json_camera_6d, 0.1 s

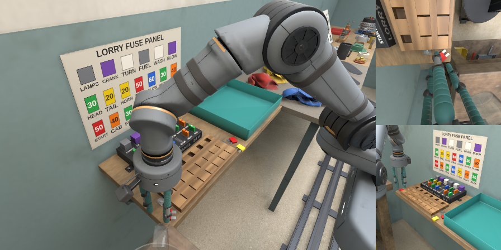R -69 217 540, -4 79 61, 100 2 4, 44. Base. Camera 542, 3 -79 -61
{"arm": {"position": [-0.069, 0.217, 0.540], "rotation": [-0.016, -0.608, 0.794, 0.999, 0.021, 0.037], "gripper": 0.044}, "base": [0.000, 0.000, 0.000]}

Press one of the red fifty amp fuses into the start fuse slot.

{"arm": {"position": [-0.070, 0.224, 0.546], "rotation": [-0.026, -0.607, 0.794, 0.999, 0.018, 0.046], "gripper": 0.044}, "base": [0.000, 0.000, 0.000]}
